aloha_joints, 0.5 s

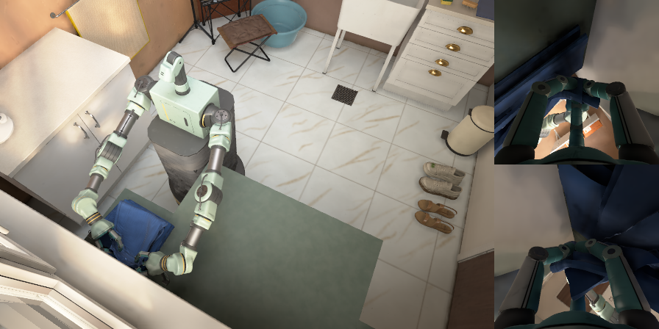R joints 73 -1 -43 38 -110 66 6, 736 106 876, 32 83 -46, -95 27 -19, 4, tips 0 -10 145, 10 0 143, -5 8 142. L joints 90 26 -119 25 -23 81 -37, 737 212 874, 34 -81 -48, 94 28 18, 3, tips 0 10 144, 9 -2 142, -8 -5 143. Torso joints 221. Base. Camera 755 736 2183, -43 -24 -87, -48 88 0
[1.578, 0.460, -2.078, 0.436, -0.401, 1.409, -0.642, 0.02, 0.000, 0.010, 0.144, 0.009, -0.002, 0.142, -0.008, -0.005, 0.143, 1.269, -0.010, -0.753, 0.654, -1.917, 1.153, 0.106, 0.03, 0.000, -0.010, 0.145, 0.010, 0.000, 0.143, -0.005, 0.008, 0.142, 0.221, 0.000, 0.000, 0.000]

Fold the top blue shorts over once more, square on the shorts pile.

[1.612, 0.519, -2.069, 0.591, -0.372, 1.250, -0.549, 0.06, 0.000, -0.004, 0.135, -0.011, 0.007, 0.129, 0.012, 0.007, 0.129, 1.282, -0.018, -0.750, 0.623, -1.909, 1.158, 0.086, 0.02, 0.000, 0.003, 0.136, -0.008, -0.005, 0.132, 0.008, -0.004, 0.132, 0.221, 0.000, 0.000, 0.000]
